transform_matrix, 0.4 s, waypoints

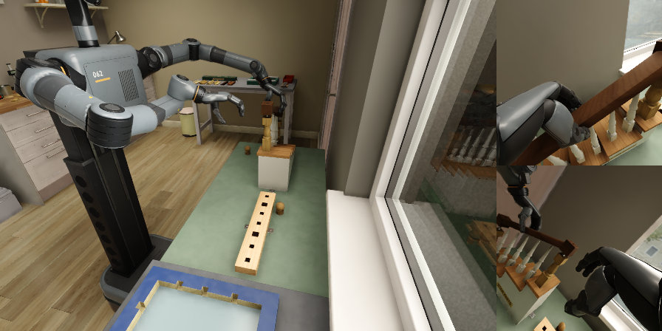R 484 177 381, 40 22 -89, 79 41 45, 61, tips 16 8 124, 27 85 125, 6 85 124, -16 85 121. L 576 496 316, 5 -40 -91, -100 -7 -3, 32, tips 17 -22 123, 26 -70 125, 6 -70 124, -15 -69 121. Base. Camera 872 -682 703, -30 81 -50, 94 34 -2
right matrix: -0.467 0.790 0.397 0.484 0.884 0.413 0.218 0.177 0.008 0.453 -0.891 0.381; gripper: 0.061; thumb: 0.016 0.008 0.124; index: 0.027 0.085 0.125; middle: 0.006 0.085 0.124; ring: -0.016 0.085 0.121
left matrix: 0.049 -0.998 0.050 0.576 -0.913 -0.065 -0.402 0.496 0.404 -0.026 -0.914 0.316; gripper: 0.032; thumb: 0.017 -0.022 0.123; index: 0.026 -0.070 0.125; middle: 0.006 -0.070 0.124; ring: -0.015 -0.069 0.121
base: 0.000 0.000 0.000

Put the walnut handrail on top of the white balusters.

right matrix: -0.467 0.790 0.398 0.484 0.884 0.413 0.219 0.177 0.009 0.454 -0.891 0.381; thumb: 0.017 0.008 0.124; ring: -0.016 0.086 0.121
left matrix: 0.045 -0.998 0.054 0.576 -0.902 -0.064 -0.426 0.497 0.428 -0.030 -0.903 0.311; gripper: 0.017; thumb: 0.021 -0.061 0.108; index: 0.024 -0.048 0.117; middle: 0.006 -0.058 0.120; ring: -0.015 -0.064 0.119
